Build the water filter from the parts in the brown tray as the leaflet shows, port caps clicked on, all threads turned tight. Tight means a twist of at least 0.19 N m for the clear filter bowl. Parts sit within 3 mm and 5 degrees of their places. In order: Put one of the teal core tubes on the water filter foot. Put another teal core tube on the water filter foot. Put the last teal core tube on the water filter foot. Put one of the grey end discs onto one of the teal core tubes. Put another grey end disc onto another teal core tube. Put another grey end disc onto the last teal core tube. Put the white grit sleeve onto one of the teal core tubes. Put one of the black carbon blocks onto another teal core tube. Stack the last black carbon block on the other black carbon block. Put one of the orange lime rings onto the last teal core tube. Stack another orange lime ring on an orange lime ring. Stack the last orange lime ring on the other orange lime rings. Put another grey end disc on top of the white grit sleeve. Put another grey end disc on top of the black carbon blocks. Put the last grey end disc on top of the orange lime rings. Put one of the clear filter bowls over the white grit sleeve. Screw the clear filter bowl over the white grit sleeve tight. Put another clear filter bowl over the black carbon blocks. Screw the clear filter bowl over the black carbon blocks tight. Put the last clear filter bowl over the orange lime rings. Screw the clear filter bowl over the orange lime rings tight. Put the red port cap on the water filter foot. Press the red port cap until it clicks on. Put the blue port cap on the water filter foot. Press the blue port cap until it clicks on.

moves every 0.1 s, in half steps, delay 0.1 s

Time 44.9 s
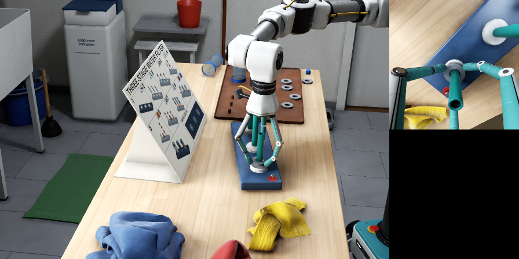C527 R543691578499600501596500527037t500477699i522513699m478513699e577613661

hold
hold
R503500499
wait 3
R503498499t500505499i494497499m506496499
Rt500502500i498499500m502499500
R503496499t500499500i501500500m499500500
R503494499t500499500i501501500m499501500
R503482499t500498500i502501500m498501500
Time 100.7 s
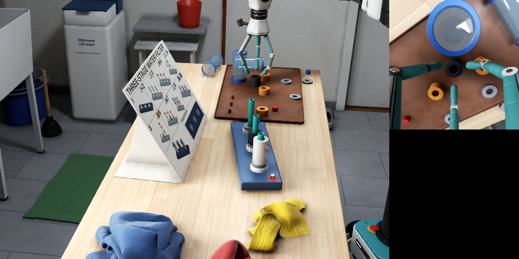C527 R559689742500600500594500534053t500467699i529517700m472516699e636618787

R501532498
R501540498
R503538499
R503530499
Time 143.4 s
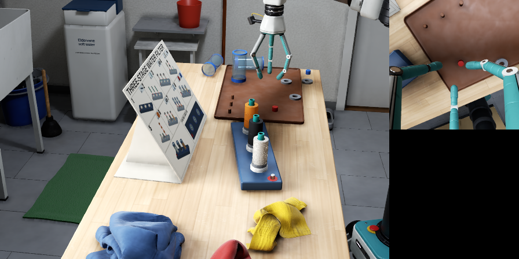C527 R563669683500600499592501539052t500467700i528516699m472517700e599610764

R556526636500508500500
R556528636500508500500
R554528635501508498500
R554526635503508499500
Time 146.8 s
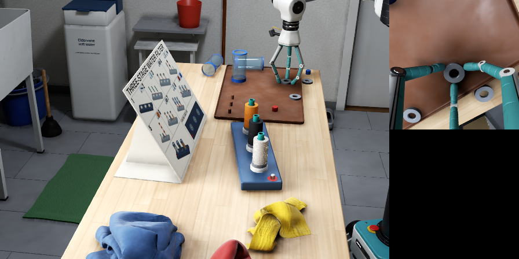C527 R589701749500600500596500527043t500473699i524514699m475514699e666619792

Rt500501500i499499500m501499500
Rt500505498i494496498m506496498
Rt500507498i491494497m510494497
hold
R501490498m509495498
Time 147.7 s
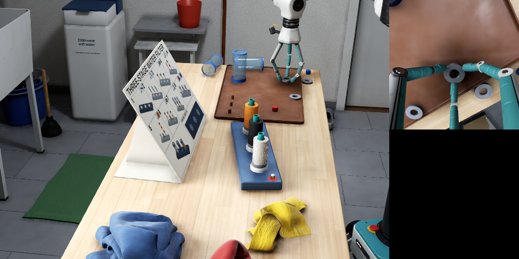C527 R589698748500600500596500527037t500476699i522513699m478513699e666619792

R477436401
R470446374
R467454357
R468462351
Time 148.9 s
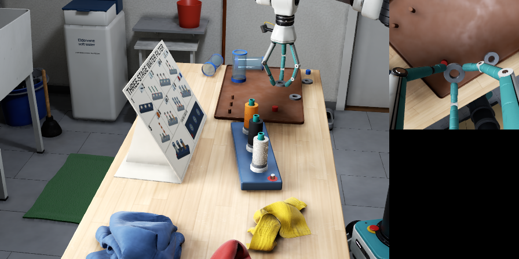C527 R573679688501600501596499527037t500476699i522513699m478513699e607613771

R468466346e398478378
R468468346e409478374
R467466348
R468466346
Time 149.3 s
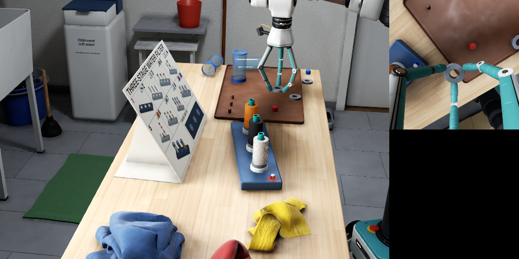C527 R567674668501600501596499527037t500476699i522513699m478513699e589609752

R468466346
R466466345
R465466347
R467468348i491496498m508495498
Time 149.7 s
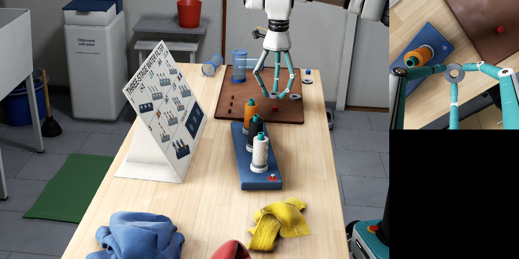C527 R560669642501600501596499527037t500476699i522513699m478513699e578605730

R467468348
R467468348
R467466348
R467466348
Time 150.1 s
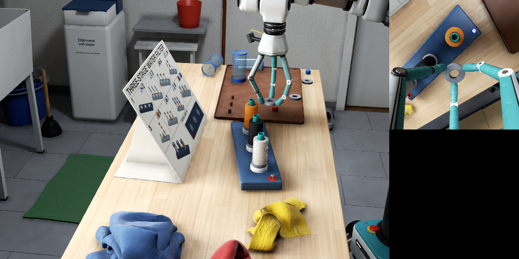C527 R555665621501600501596499527037t500477699i521513699m478513699e572602707

R467466348
R469470349
R469478353
R474494371
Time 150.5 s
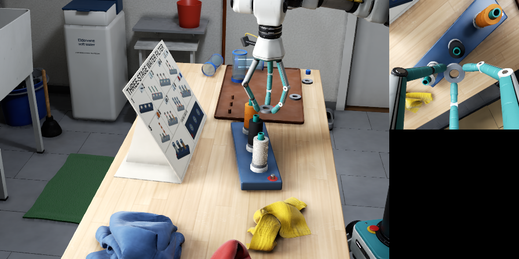C527 R548660598501600501596498527037t500477699i521513699m478513699e573600682

R480516396
R486530430
R493536459
R496528480
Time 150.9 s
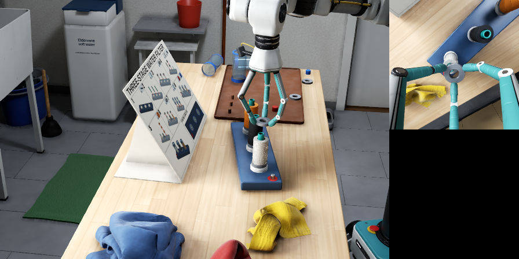C527 R544662580501600501596499527037t500477699i521513699m478513699e578600662

hold
R502506496
R503502499499500502500
hold
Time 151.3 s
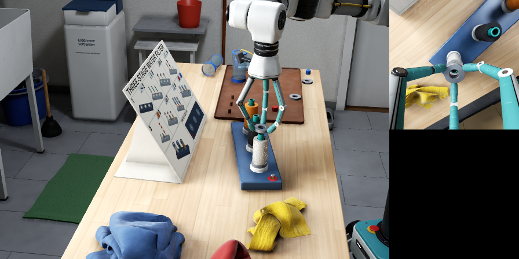C527 R543665578500600501596499527037t500477699i521513699m478513699e579602659

hold
hold
R502502501
R502506501
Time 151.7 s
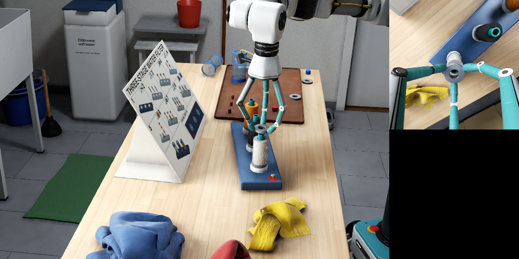C527 R543665578500600500596500527037t500477699i521513699m478513699e579602660

R502510501
R502512501
R503514499
R503516499t500505499i492494498m509496498
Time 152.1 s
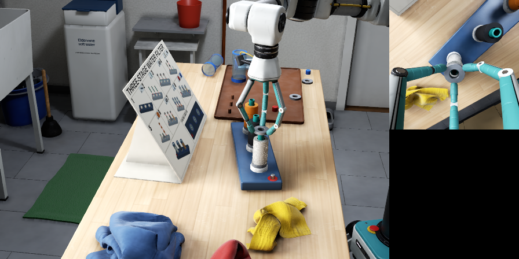C527 R543666579500600500596500527037t500477699i521513699m478513699e578603660

R503520499
R503522499
R503520499
R503516499
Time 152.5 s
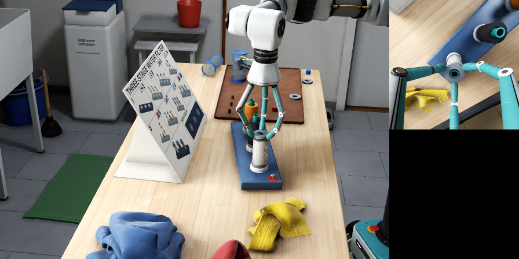C527 R543670579500600500596500527037t500476699i522512699m478513699e578605660

hold
Ri491496497
hold
hold
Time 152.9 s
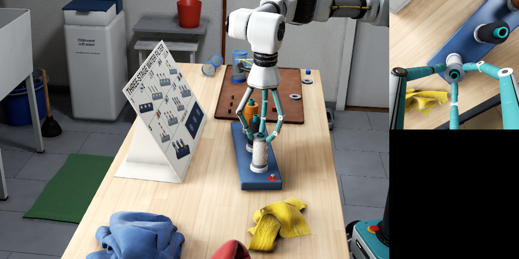C527 R543672579500600500596500527037t500476699i522512699m478513699e578606661

hold
Rm507495498
R504500500
hold
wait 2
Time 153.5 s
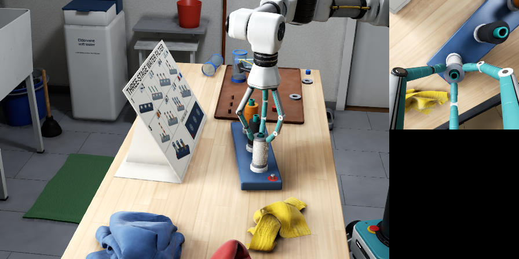C527 R543672579500600500596500527037t500476699i521513699m478513699e578606661

Rt500505499i494497498m506497498
R503498499t500502500i498499500m502499500
R503496499t500499500i501500500m499500500
R503494499t500498500i501500500m499500500
R503484499t500498500i502501500m498501500
R504470500t500498500i502501500m498501500
R507448510t500494500i505503500m495503500
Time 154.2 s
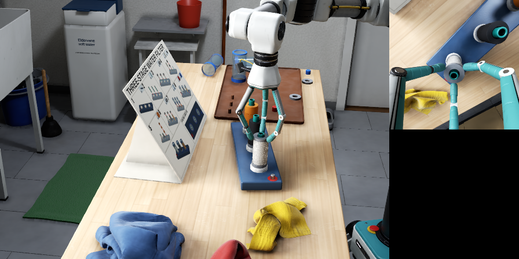C527 R543671579500600500596500527040t500474700i523513699m476513699e578605661

R512434526500498500500t500494500
R523442564500496500500
R536460598498492499500
R545486627500488500500
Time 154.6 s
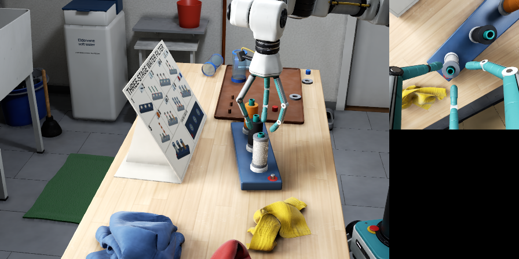C527 R544663582500600500596500528052t500468700i528516699m471516700e577601665

R550502640500486500500
R553514643501482498500e479506655
R554518644501480498500
R555518642501480498500
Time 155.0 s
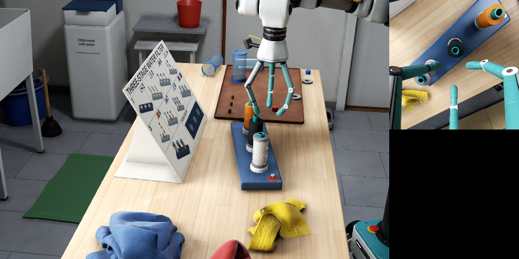C527 R551662602499600499594501534053t500468700i528516699m471516700e572601688

R553520642501480498500
R553520642501480498500
R553520642503480499500
R553520642503480499500
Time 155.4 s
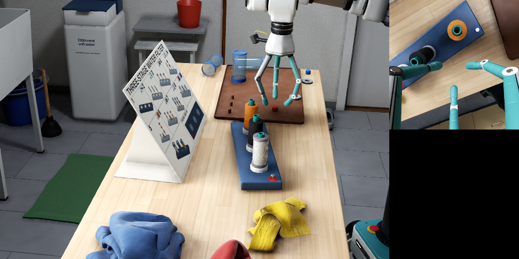C527 R560665624499600499590501544053t500468700i528516699m471516700e573602712

R553520642503480499500
R553520642501480498500
R553520643501480498500
R553518642501480498500
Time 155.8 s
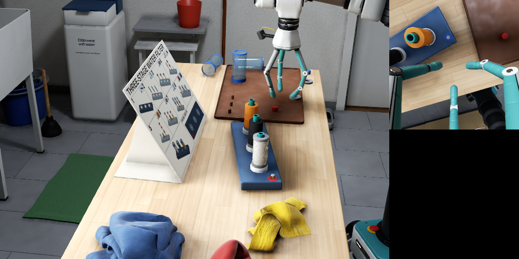C527 R568669646499600499584501554053t500468700i528516699m471516700e579606734

R553518642503480499500e582522637
R552520641503480499500e594518634
R552520641503478499500
R552520641503480499500
